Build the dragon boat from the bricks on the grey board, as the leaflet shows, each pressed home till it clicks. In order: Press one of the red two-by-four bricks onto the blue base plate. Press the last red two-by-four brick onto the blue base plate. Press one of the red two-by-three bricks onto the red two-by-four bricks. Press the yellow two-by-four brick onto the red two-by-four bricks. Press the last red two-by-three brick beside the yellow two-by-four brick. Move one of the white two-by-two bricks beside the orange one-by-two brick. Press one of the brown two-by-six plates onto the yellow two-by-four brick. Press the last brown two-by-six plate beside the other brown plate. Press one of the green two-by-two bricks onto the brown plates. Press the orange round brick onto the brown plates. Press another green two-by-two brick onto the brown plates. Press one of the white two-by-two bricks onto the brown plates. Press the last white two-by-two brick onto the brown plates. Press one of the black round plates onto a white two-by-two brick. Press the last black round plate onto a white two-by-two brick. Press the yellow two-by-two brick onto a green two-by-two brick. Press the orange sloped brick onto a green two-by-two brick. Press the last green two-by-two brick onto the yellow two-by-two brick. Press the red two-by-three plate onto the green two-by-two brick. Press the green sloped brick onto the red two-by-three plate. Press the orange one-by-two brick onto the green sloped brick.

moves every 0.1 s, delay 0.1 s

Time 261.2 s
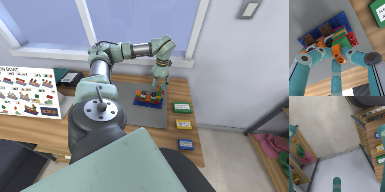C546 R604558243500600500449500586142t500418647i571541647m429541647e615521177 L517614374495600499598505481015t500517647i512491647m487491648e451561361 E559546

L500503499t500491498i499505498m502505497
L500502499t500488497i499507497m503507496
L499501499t500485495i498510496m504510495
L499500499t500483493i497512496m505513495
Lt500481490i496515495m506516494
hold
L499500499500500501500
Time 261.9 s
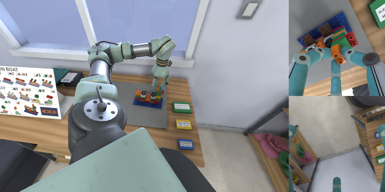C546 R604558243500600500449500586142t500418647i571541647m429541647e615521177 L517614374495600499598505481016t500516648i513490647m487490647e451561361 E559546

hold
hold
Lt500510500i506497500m494497500
Lt500509498i507496500m493496500
Lt500508497i507496499m493496499
Lt500509499i506496500m493496500
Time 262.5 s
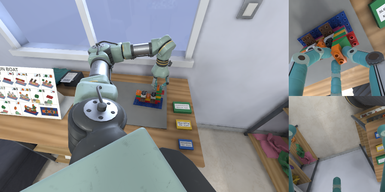C546 R604558243500600500449500586142t500418647i571541647m429541647e615521177 L517614374494600499598506481023t500522647i516489646m485489646e452561361 E559546

Lt500502500i502500500m498500500
Lt500498502
Lt500495501i499502501m501502501
hold
hold
